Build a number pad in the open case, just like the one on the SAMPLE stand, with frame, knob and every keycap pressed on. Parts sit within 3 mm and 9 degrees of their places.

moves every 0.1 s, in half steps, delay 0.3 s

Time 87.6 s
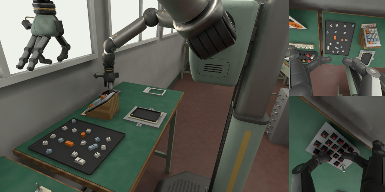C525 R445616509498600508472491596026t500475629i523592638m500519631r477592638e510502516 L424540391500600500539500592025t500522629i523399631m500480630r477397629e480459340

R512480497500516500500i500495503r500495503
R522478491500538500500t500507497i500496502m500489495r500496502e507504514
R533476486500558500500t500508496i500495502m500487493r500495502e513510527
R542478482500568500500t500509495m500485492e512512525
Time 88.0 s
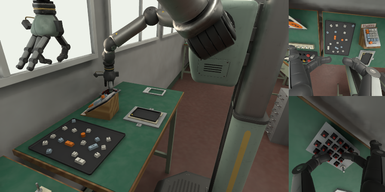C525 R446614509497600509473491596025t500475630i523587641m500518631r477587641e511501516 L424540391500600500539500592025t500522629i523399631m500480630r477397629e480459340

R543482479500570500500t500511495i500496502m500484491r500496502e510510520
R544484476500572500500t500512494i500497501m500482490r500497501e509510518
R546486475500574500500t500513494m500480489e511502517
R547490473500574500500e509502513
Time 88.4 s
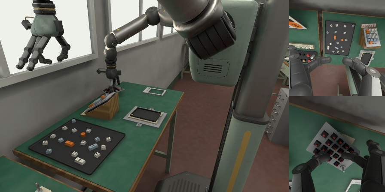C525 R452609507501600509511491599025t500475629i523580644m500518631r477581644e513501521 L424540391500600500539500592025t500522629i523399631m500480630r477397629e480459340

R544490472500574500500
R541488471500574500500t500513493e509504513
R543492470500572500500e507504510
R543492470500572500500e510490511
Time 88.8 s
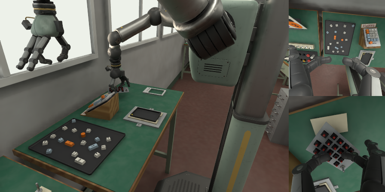C525 R460607502505600507556491583025t500475630i523578645m500518631r477578645e516501526 L424540391500600500539500592025t500522629i523399631m500480630r477397629e479459340

R542492468500574500500e511494513
R540492467500574500500e506498508
R539494465500572500500e506498508
R538494464500572500500e507506510
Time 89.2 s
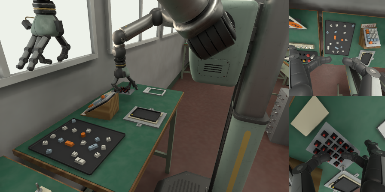C525 R470605494508600503593491535025t500475630i523577645m500518631r477577645e519501530 L424540391500600500539500592025t500522629i523399631m500480630r477397629e480459340

R538496464498574501500e512516516
R538496464498574501500e512514516
R538496464499572498500e505500506
R534494461500574500500e501498502
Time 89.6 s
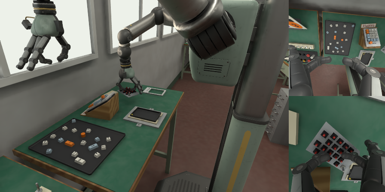C525 R478604487509600499598491481025t500475630i523577645m500518631r477577645e521501533 L424540391500600500539500592025t500522629i523399631m500480630r477397629e479459340

R533496459500574500500e503510505
R533498459500572500500e501520502
R533500457500574500500e499522503
R531498458500574500500e496520500
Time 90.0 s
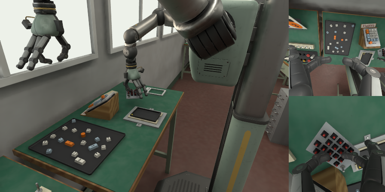C525 R485603479506600494573492432025t500475630i523577645m500518631r477577645e523502535 L424540391500600500539500592025t500522629i523399631m500480630r477397629e479459340

R530498456500572500500e491522491
R528500457500572500500e488518490
R529500455500574500500e484516481
R524500455500572500500e477492471
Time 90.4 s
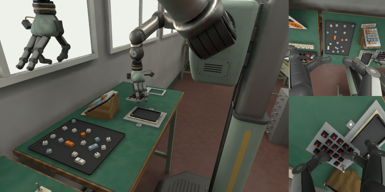C525 R492603469502600492527491404025t500475630i523577645m500518631r477577645e523506535 L424540391500600500539500592025t500522629i523399631m500480630r477397629e479459340

R524504455500572500500e473494464
R523502455500572500500e474504466
R524506453498574501500e471500454
R519508453500574500500e467494447
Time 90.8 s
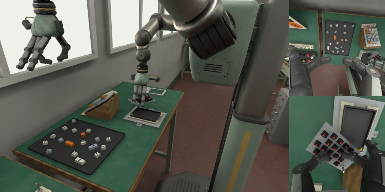C525 R497604459498600492473491404025t500475630i523577645m500518631r477577645e519508531 L424540391500600500539500592025t500522629i523399631m500480630r477397629e479459340

R516508459500566500500e471502445
R513510467501556502500e477512458
R511510477500544500500e484514468
R506510486500530500500
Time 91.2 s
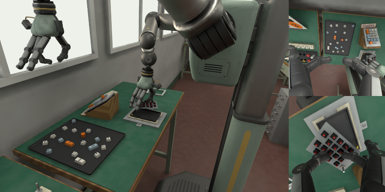C525 R501605450494600493432491428025t500475630i523577645m500518631r477577645e512507521 L424540391500600500539500592025t500522629i523399631m500480630r477397629e479459340

R503506496498516501500
R502502499
hold
R503498501
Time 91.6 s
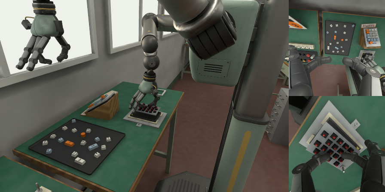C525 R503608443492600497409492460025t500475630i523577645m500518631r477577645e508509513 L424540391500600500539500592025t500522629i523399631m500480630r477397629e479459340

hold
R500504500497500504500
R497516499493498508500
R497522499491498509500
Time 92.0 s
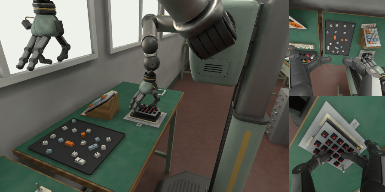C525 R503608443492600496408491463025t500475630i523577645m500518631r477577645e509510513 L424540391500600500539500592025t500522629i523399631m500480630r477397629e479459340

R499518498494498505500
R503512501
R507504501
R508500503
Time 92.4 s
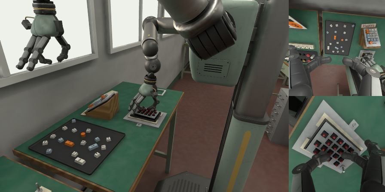C525 R502612443487599492408485463025t500475630i523577645m500518631r477577645e510513516 L424540391500600500539500592025t500522629i523399631m500480630r477397629e479459340

R509498505
R509500505501500497500
R505504502505500493500
R501506502508500489500
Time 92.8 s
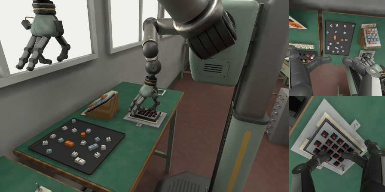C525 R503613443487599491409485462025t500475630i523577645m500518631r477577645e510515517 L424540391500600500539500592025t500522629i523399631m500480630r477397629e479459340

R501506502506500490500
R502506504
R502506504
R502506504502500499500t500506497m500489495
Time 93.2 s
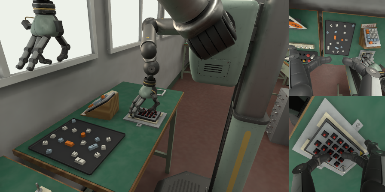C525 R503614443492600495408491462025t500475630i523577645m500518632r477577645e509515514 L424540391500600500539500592025t500522629i523399631m500480630r477397629e479459340

Rt500500501m500499500
Rt500499500m500501500
R503502501t500499500
Rt500498500m500502500
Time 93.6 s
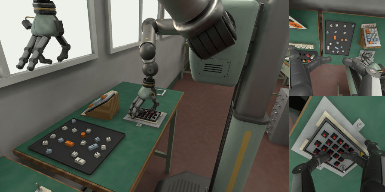C525 R502615443493600496408492462025t500475630i523577645m500518632r477579644e509516513 L424540391500600500539500592025t500522629i523399631m500480630r477397629e479459340

Ri500502499m500502500r500499500
Rt500494500i500503499m500506500r500501500
Ri500514493m500506499r500509495
Rt500495500i500517491m500506499r500515492
R503500501i500516490m500504499r500516490
R503494501t500498500i500511492r500512492
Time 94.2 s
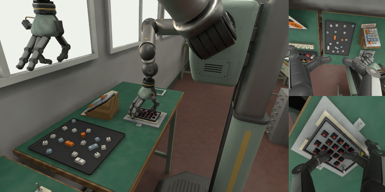C525 R502616443494600496408493462029t500474629i523579644m500521632r477580643e508516513 L424540391500600500539500592025t500522629i523399631m500480630r477397629e479459340

R503482501t500501500m500499500r500509493
R501462502501502497500t500503500r500506495
R500444500506502490500t500504500i500504496e492436479
R500450500508502489500i500504496r500502498e490426471
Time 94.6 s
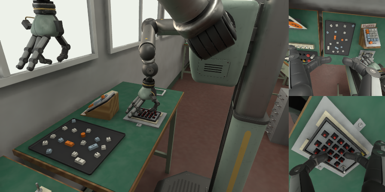C525 R503615443494600496408493462039t500470629i523596635m500526630r477596634e508516513 L424540391500600500539500592025t500522629i523399631m500480630r477397629e479459340

R502472499
hold
hold
hold
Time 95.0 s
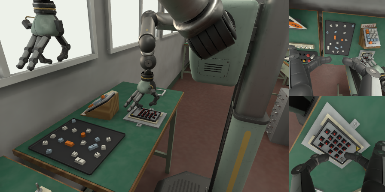C525 R502606443499600500407499463034t500473629i523598633m500525631r477602630e507505510 L424540391500600500539500592025t500522629i523399631m500480630r477397629e479459340

hold
Ri500502498
Rt500495506i500499501m500505506r500496503
Rt500480516i500491507m500521515r500487510
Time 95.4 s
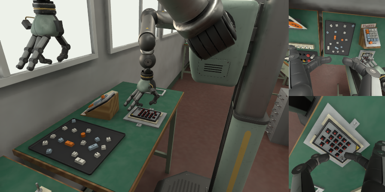C525 R503605443500600500407500463034t500473629i523598633m500525631r477602629e507504509 L424540391500600500539500592025t500522629i523399631m500480630r477397629e479459340

Rt500467517i500487508m500538516r500478514
Rt500458510i500481510m500542509r500476514
Ri500486507
Rt500480499i500490504m500514499
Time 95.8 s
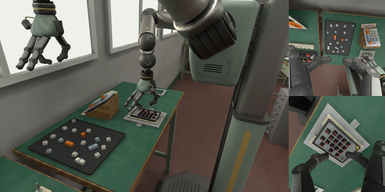C525 R503605443500600500407500463045t500468635i523595635m500532637r477598632e507504509 L424540391500600500539500592025t500522629i523399631m500480630r477397629e479459340

Rt500491498r500496502
Rt500496499
R503498505t500501500i500497501m500498500r500497501
R506498526500494500500t500505500i500494500m500494500r500494500
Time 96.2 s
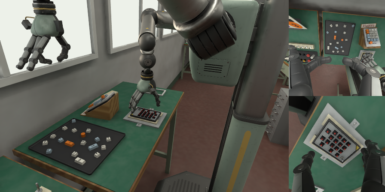C525 R503605443500600500407500463126t500428646i523577645m500573647r477576646e507504509 L424540391500600500539500592025t500522629i523399631m500480630r477397629e479459340

R510496553500486500500t500509500i500491500m500491500r500491500
R518494587500476500500t500511500i500490500m500490500r500490500
R525492610500470500500t500503500i500499500m500499500r500500501
R527492618498468501500t500507502i500497501m500497501r500497501e576480605
